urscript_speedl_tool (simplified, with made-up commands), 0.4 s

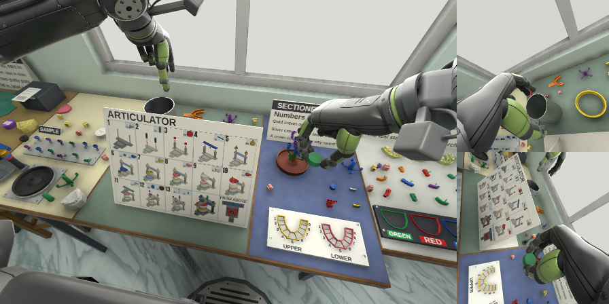R 160 288 227, -1 100 -1, -65 0 76, 20, tips 14 29 124, 23 63 125, 6 63 125, -11 43 56, -22 41 51. L -151 263 461, 0 100 0, 12 0 -99, 70, tips 15 -4 124, 23 -89 125, 6 -89 125, -10 -40 66, -22 -39 59. Base. Camera 562, 0 77 64, 100 0 0

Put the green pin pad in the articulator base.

right: speedl(in_tool([-0.002, -0.002, 0.000, 0.00, 0.00, 0.00]), a=5)
right: rq_move(242)
right: set_thumb([0.000, 0.000, 0.000])
right: set_index([0.000, 0.000, 0.000])
right: set_middle([0.000, 0.000, 0.000])
right: set_ring([0.000, 0.000, 0.000])
right: set_little([0.000, 0.000, 0.000])
left: speedl(in_tool([0.003, 0.001, -0.001, 0.00, 0.00, 0.00]), a=5)
left: rq_move(68)
left: set_thumb([0.000, 0.000, 0.000])
left: set_index([0.000, 0.000, 0.000])
left: set_middle([0.000, 0.000, 0.000])
left: set_ring([0.000, 0.000, 0.000])
left: set_little([0.000, 0.000, 0.000])
set_base([-0.011, 0.133, 0.142])
